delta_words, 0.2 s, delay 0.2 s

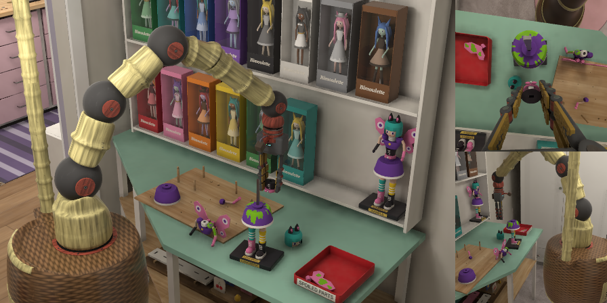R 134 1056 1934, -1 100 -1, -87 0 49, 36. Base. Camera 2064, 0 44 90, 100 1 0

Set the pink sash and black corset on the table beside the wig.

R right 25 down 88 away 44 tipright 1 close 3
